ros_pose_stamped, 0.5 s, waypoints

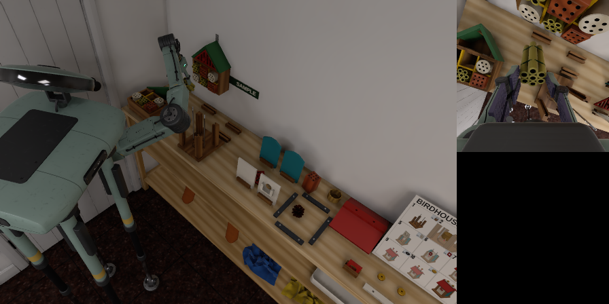R 734 -202 291, 32 -14 -94, -14 -99 10, 46. Base. Camera -506 -652 1187, 67 11 -73, 22 -97 6
pose: {position: {x: 0.7341, y: -0.2021, z: 0.2907}, orientation: {x: 0.983, y: -0.060, z: 0.164, w: 0.059}}
gripper: {position: 0.0461}
base: {forward: 0.0000, left: 0.0000, turn_left: 0.000}

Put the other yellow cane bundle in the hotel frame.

pose: {position: {x: 0.8011, y: -0.0577, z: 0.2695}, orientation: {x: 0.946, y: -0.311, z: 0.074, w: -0.049}}
gripper: {position: 0.0364}
